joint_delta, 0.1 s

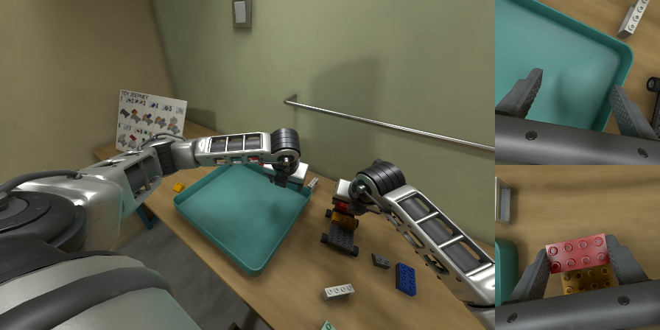R joints 54 8 -58 81 -151 86 47, 560 -7 828, 47 6 -88, 13 -99 0, 62. L joints 62 42 -68 108 -132 89 67, 504 177 860, 42 6 -90, 13 -99 0, 78. Torso joints 360. Base. Head 35 38. Camera 111 49 1245, 64 45 -62, 57 -82 0

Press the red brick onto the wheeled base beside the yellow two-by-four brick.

R501512475497510478514490 L499500500500499499500500 B500500500
